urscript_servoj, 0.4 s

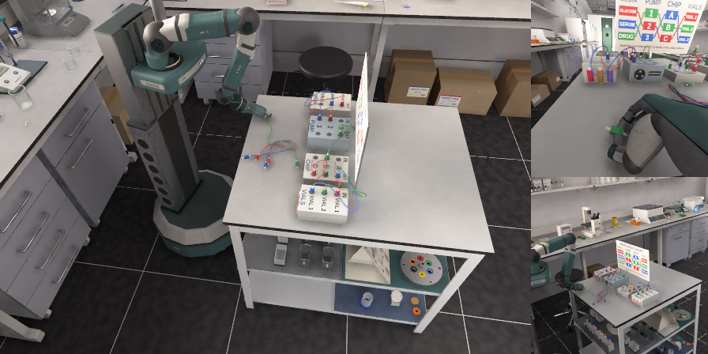R joints -29 78 129 -78 52, 383 217 3, 11 60 -79, 98 -18 0, 1, tips 17 34 106, 19 56 108, 6 45 63. Torso joints 822. Base. Camera 1009 -1028 1173, -30 58 -76, 91 41 -5
servoj([-0.4993, 1.3538, 2.2580, -1.3541, 0.9093])
rq_move(252)
set_thumb([0.017, 0.034, 0.106])
set_index([0.019, 0.056, 0.108])
set_middle([0.006, 0.045, 0.063])
set_torso([0.822])
set_base([0.000, 0.000, 0.0000])

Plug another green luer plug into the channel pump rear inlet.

servoj([-0.4968, 1.3651, 2.2490, -1.3562, 0.9161])
rq_move(236)
set_thumb([0.017, 0.029, 0.108])
set_index([0.019, 0.060, 0.108])
set_middle([0.007, 0.045, 0.063])
set_base([0.000, 0.000, 0.0002])
